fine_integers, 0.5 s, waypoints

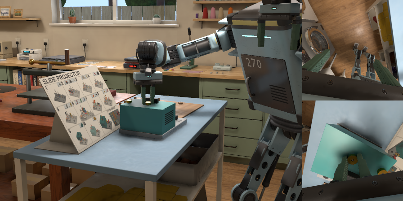R 541 -173 941, 0 1 -100, 98 -18 0, 24. L 333 313 1198, 0 0 -100, 15 -99 0, 110. Base. Camera 1175 1206 1282, -42 -88 -22, -90 43 0
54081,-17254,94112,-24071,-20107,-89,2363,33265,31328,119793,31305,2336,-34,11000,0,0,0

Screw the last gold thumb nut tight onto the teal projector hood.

54059,-17310,95332,-24143,-20021,-89,3863,33261,31331,119794,31304,2337,-34,11000,-3,-1,0
